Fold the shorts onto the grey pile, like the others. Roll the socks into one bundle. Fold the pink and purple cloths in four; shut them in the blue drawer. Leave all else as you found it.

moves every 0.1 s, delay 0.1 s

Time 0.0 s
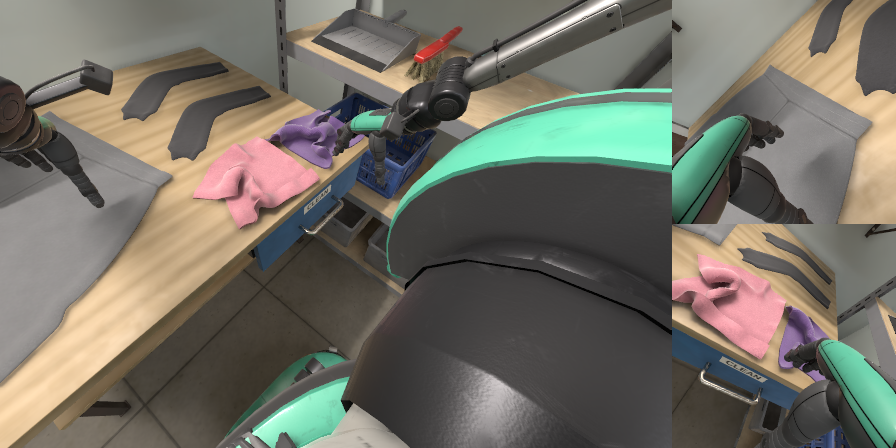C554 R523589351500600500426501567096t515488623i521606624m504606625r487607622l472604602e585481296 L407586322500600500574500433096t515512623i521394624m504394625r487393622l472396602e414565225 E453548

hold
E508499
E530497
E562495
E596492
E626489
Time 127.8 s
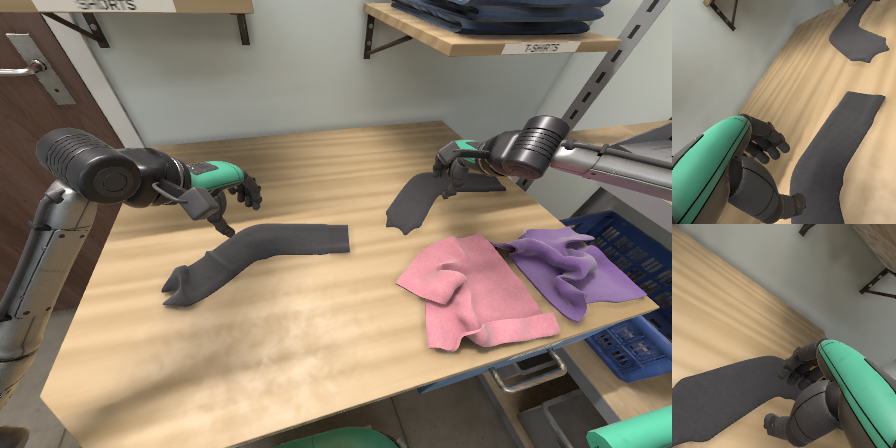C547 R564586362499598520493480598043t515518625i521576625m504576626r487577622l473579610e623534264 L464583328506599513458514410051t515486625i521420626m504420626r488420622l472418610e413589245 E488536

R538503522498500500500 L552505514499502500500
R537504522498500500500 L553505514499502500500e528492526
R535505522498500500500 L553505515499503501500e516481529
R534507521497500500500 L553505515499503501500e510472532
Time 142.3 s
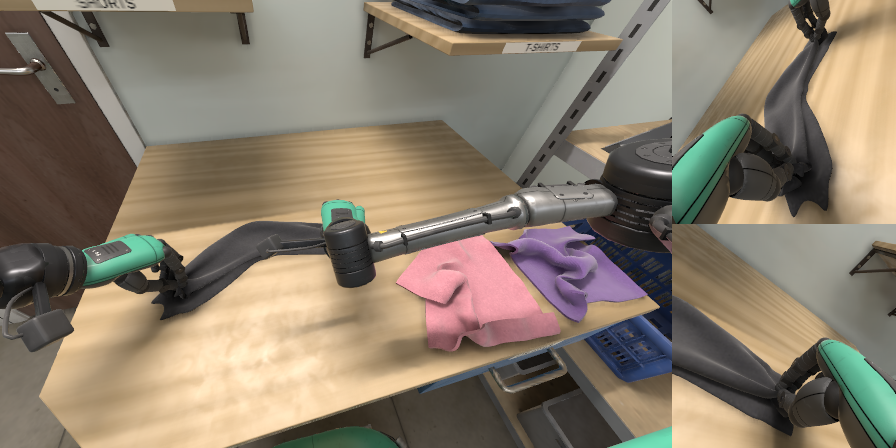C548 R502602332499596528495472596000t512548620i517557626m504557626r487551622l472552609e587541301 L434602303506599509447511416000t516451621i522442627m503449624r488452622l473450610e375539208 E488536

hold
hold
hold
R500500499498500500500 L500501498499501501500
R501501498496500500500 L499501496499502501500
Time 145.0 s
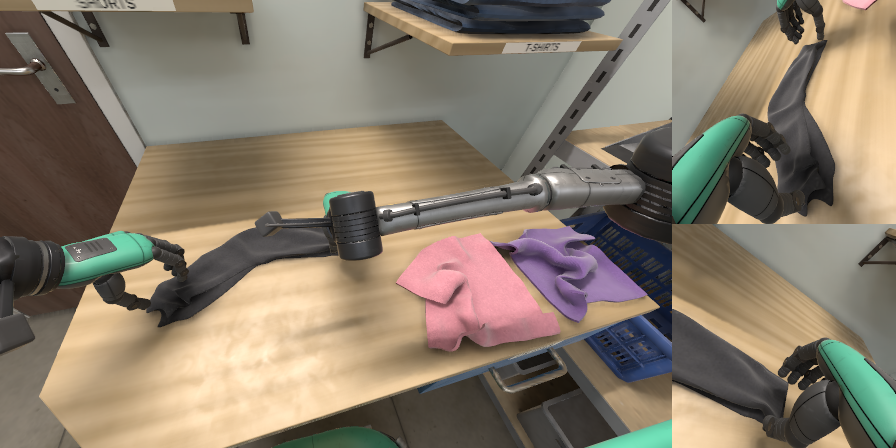C548 R503596330500598517495483598050t515514624i521580625m504579625r487579622l472582610e589537300 L434596299505600507442508419050t515485624i521421625m504420625r487422621l472419609e375537205 E488536

Ll500498500
R503497500501500500500 L500499500500501500500t500501500i500499500r500499500
R507493500502499500500 L500498499
R517485501504496501500 L499497499500503500500t500501500i500499500m500499500r500499500l500499500
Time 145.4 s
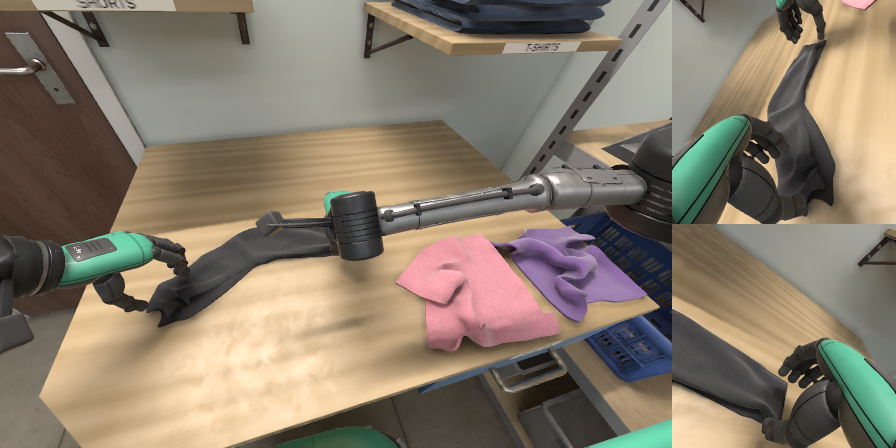C548 R504595330500598518495482598052t515513624i521580625m504580625r487580622l472583610e589537300 L434596299505600507442508419052t515487624i521420625m504420625r487419621l472417609e375537205 E488536

R528476502505494501500 L499496498499504501500
R537471504506492501500 L500496499499505501500t500501500i500499500r500499500l500499500
R541471506505492501500 L501497499499503501500t500501500m500499500l500499500
R543473509505492500500 L500499500499502501500t500501500i500499500m500499500r500499500
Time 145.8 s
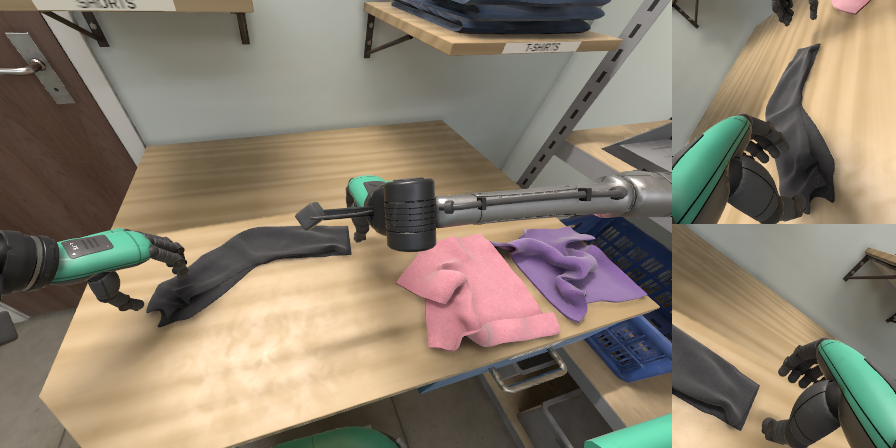C547 R517585332496597526485474595052t515513624i521580625m504580625r487580622l472583610e608534287 L434595298504600506437507423054t515488624i521419625m504419625r487418621l472416609e375537206 E488536

R543475511504492500500 L500500500499502501500
R538480511503493501500 L500500500499502501500
R528486508502495501500
R516493505
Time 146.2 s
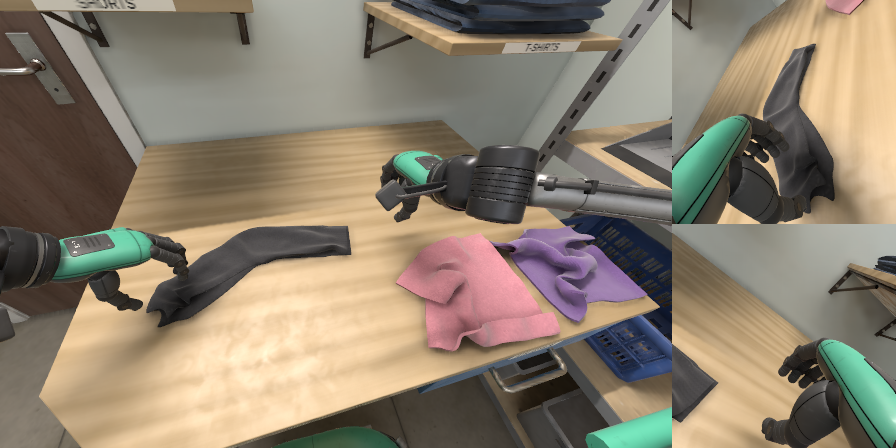C547 R532576337493595530477470592052t515513624i521580625m504580625r487580622l472583610e621533268 L434595298503600504435505424055t515488624i521418625m504418625r487418621l472416609e375537207 E488536

hold
hold
R500500500
hold
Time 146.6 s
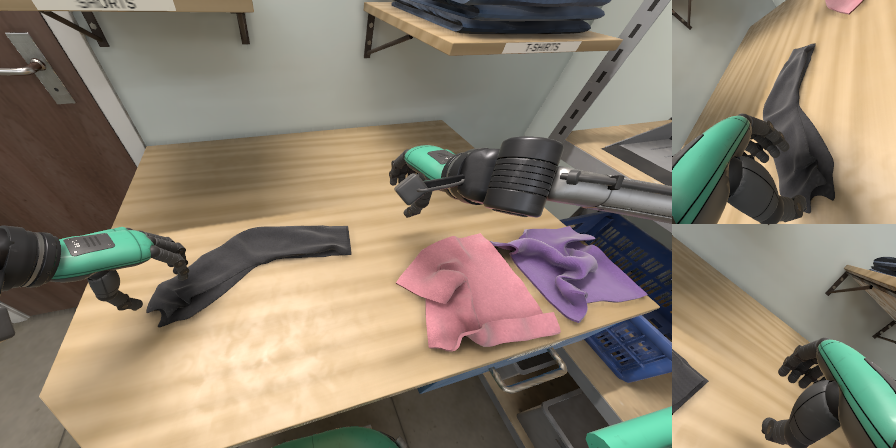C548 R534576337493595530476469592052t515513624i521580625m504580625r487580622l472583610e622534266 L434595298503600504435505424055t515488624i521418625m504418625r487418621l472416609e375537206 E488536

hold
hold
L500504500
L500508501
L501515502499501500500
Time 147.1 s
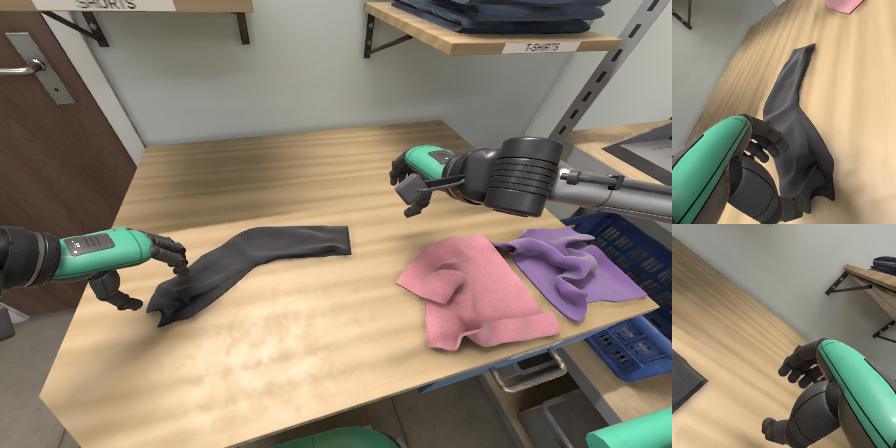C547 R534576337493595530476469592052t515513624i521580625m504580625r487580622l472583610e622534266 L434595298503600504435505424055t515488624i521418625m504418625r487418621l472416609e375537207 E488536

L501519503
L501519502499500501500
L500516501
L500512500
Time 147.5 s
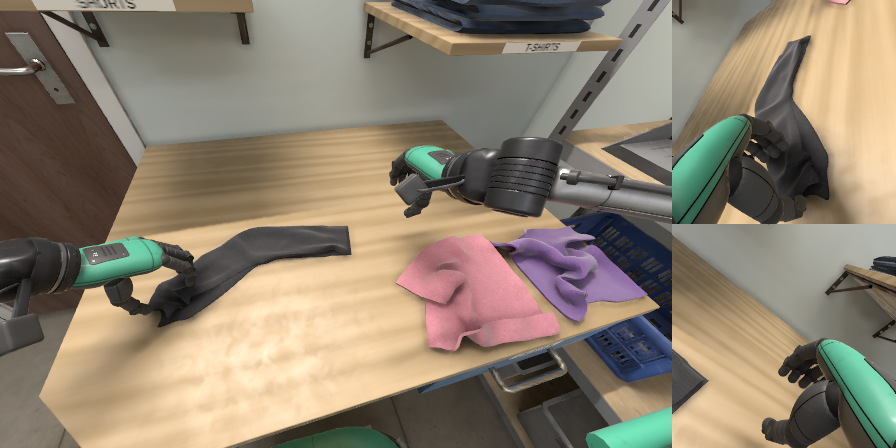C548 R534576337493595530476469592052t515513624i521580625m504580625r487580622l472583610e622534266 L434603299503600503435504424055t515488624i521418625m504418625r487418621l472416609e375539210 E488536

L500509500
L501506500
L500504500
hold
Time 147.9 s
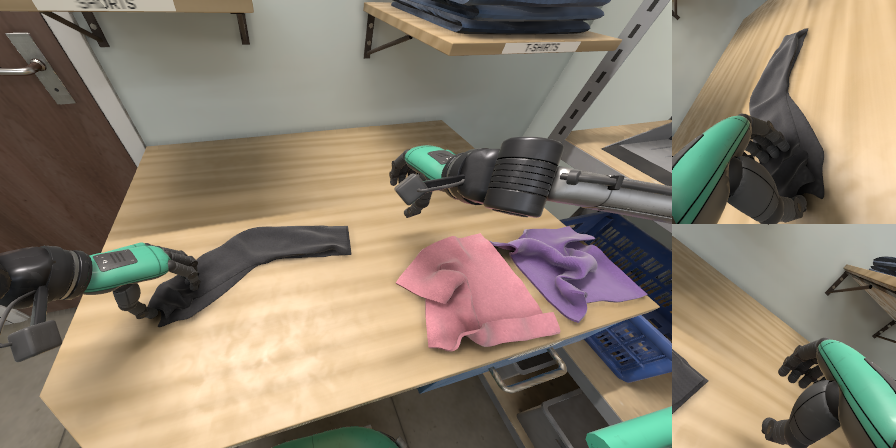C547 R534576337493595530476469592052t515513624i521580625m504580625r487580622l472583610e622534267 L434605300502600503435504424055t515489624i521418625m504418625r487418621l472416609e375540210 E488536

Lm500499500
Li500499500
hold
Lm500498501
Lt500497500i500501500m500500501r500504500l500505500
Lt501490499i500505500m500502500r500506500l500506500
Lt501483499i500508500m500504500
Lt501482498i499509500m500505500r500503500l500503500
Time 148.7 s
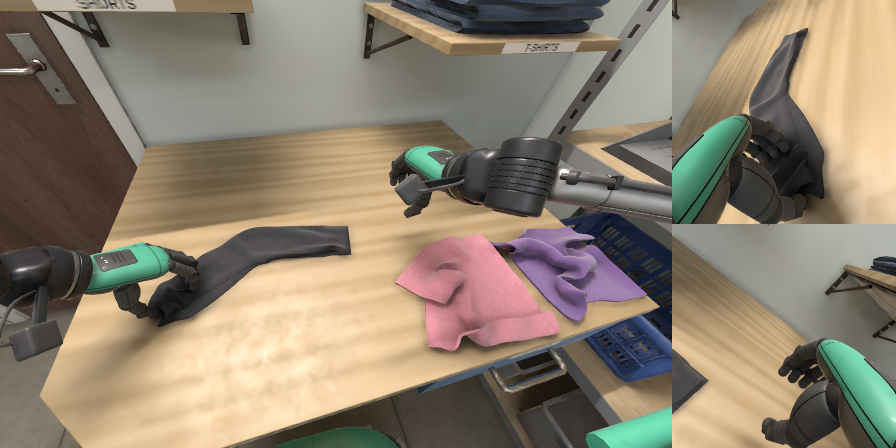C547 R534576337492595530476469592052t515513624i521580625m504580625r487580622l472583610e622534267 L434605300502600503435504424050t515484624i521420625m504419625r487422621l472421609e375540210 E488536

Lt500490499i500508500m500505500r500504500l500504500
Lt500498500m500505500r500506500l500506500
Lt500502501m500504500r500507500l500506500
Lm500503500
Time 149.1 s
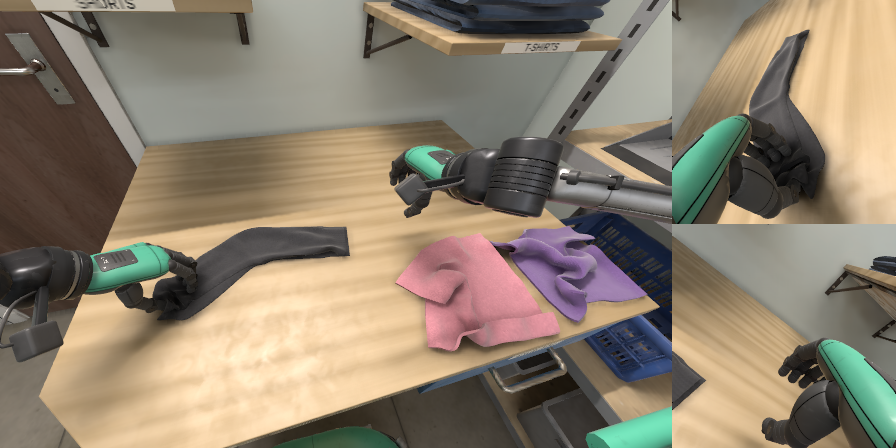C547 R534576337492595530476469592052t515513624i521580625m504580625r487580622l472583610e622534266 L434605300503600504435505424032t516472623i521426625m504425625r487428621l472426609e375540210 E488536

Lt500504501i500502500m500501501r500501500l500500501
Lt499507501i500499500m500499501r500495500l500495500
Lt499509501i500497500m500497501r500492500l500493500
Lt499509500i500497500m500497500
Lt500508500i500497500m500497500
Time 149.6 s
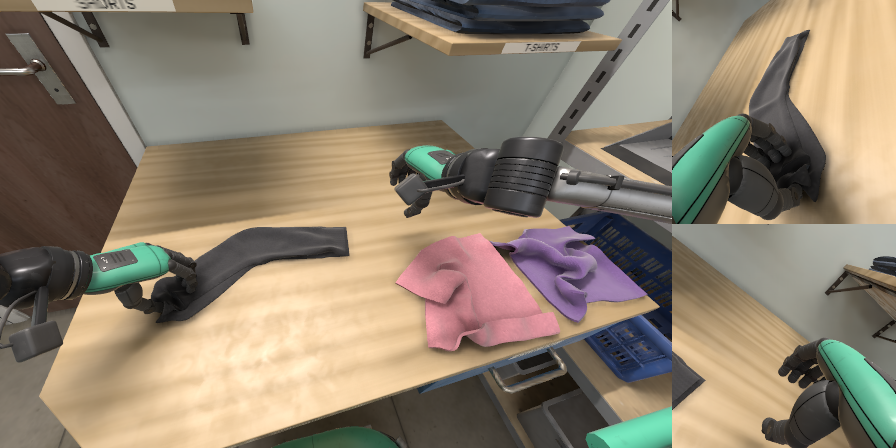C547 R534576337492595530476469592052t515513624i521580625m504580625r487580622l472583610e622534267 L434605300503600504435505424038t515478624i521425625m504425625r487425621l472423609e375540210 E488536

Lt500508500i500497500
hold
Lt500501501i500501501m500501501r500503500l500502500
Lt500494500i500503500r500506500l500505500
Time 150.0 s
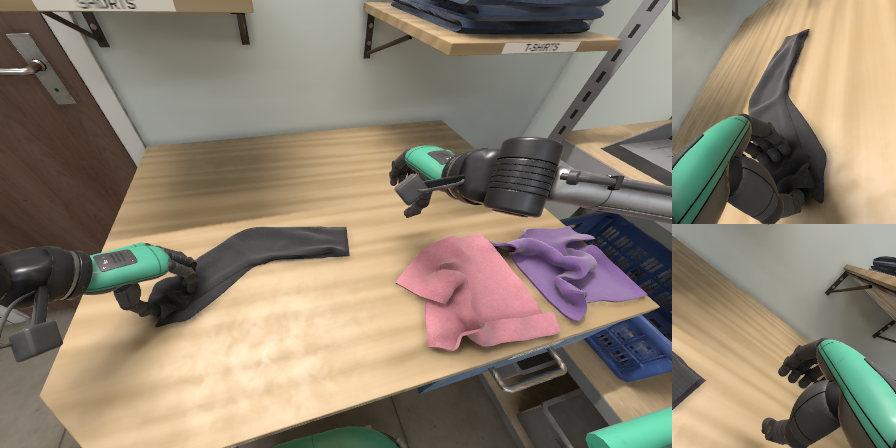C547 R534576337492595530476469592052t515513624i521580625m504580625r487580622l472583610e622534267 L434605300503600504435504424044t515483624i521424625m504424625r487423621l472421609e375540210 E488536

Lt501486498i500506499m500502500
Lt501479496i499510498m500505499r500504500l501504500
Lt501486497r500503500l501503500
Lt500496500i500505500r500503500l500504500
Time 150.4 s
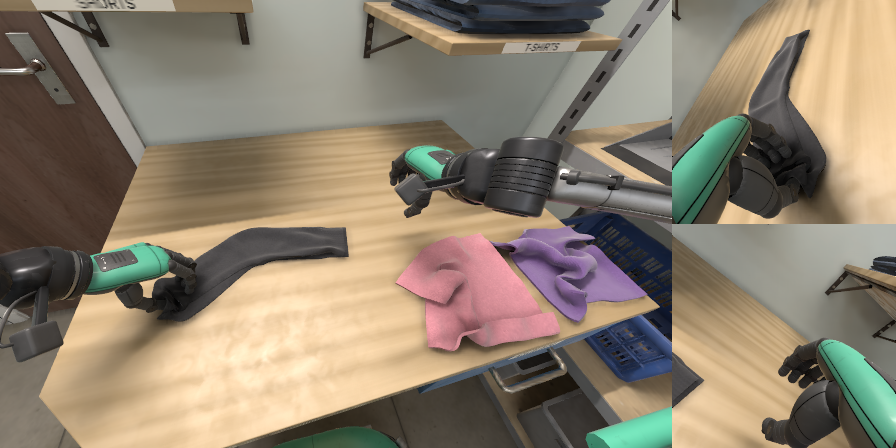C547 R534576337492595530476469592052t515513624i521580625m504580625r487580622l472583610e622534266 L434605300503600504435505424023t516467622i521430624m504427624r487429621l472427609e375540210 E488536

Li500503500m500503500r500504500l500504500
Lt499504502i500501501m500502501r500504500l500504500
Lt500498500i500504500m500503501l500503500
Lt500496499i500505499m500503500r500503500l500503500
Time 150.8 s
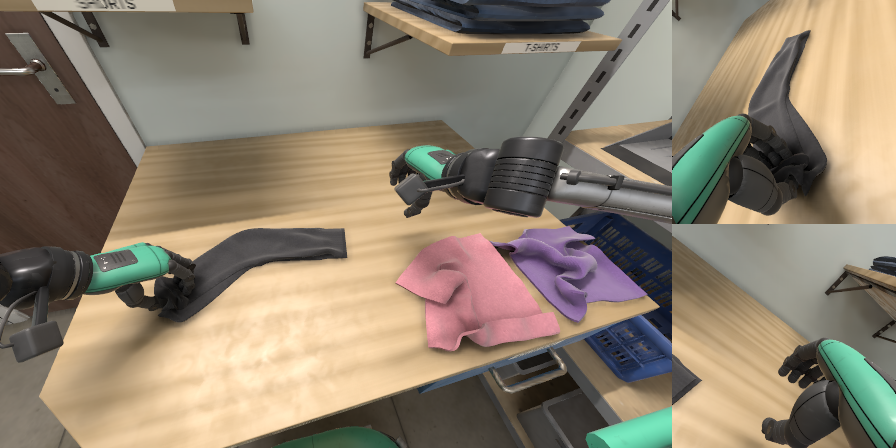C547 R534576337492595530476469592052t515513624i521580625m504580625r487580622l472583610e622534266 L434605300503600504435505424021t516467623i521432625m504431624r487434621l473432609e375540210 E488536

Lt501489496i500508498m500505499r500503500l500503500
Lt501489496i500508498m500505499r500503500
Lt502484494i500511497m500506499
Lt502484493i500511497m500506499l500501500
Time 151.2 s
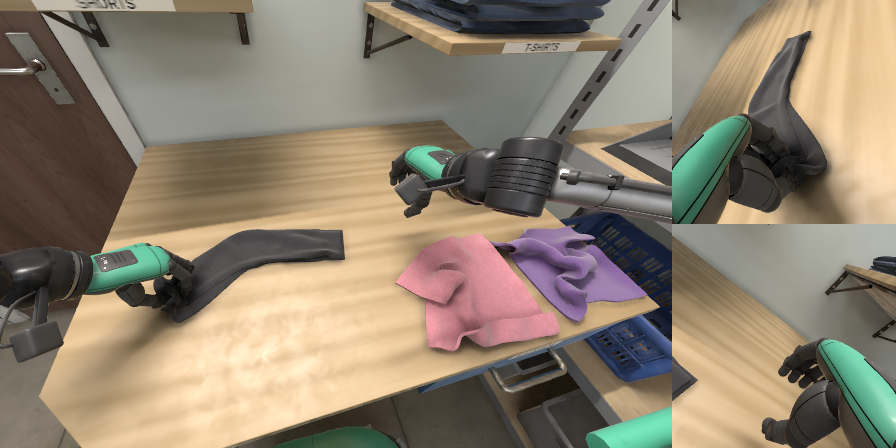C547 R534576337492595530476469592052t515513624i521580625m504580625r487580622l472583610e622534266 L434606300503600504435505424006t516458620i521438623m504435623r487437621l472435609e375540210 E488536

Lt502483492i499512496m500506498r500502500l500502500
Lt502483492i499513496m500507498l500503500
Lt502483492i499514496r500503500
Lt502482492l500502500
Lt502481491i500515495m501507498r500503500l500502500
Li500516495m501508498l500502500
Lt502480490r500502500l500502500
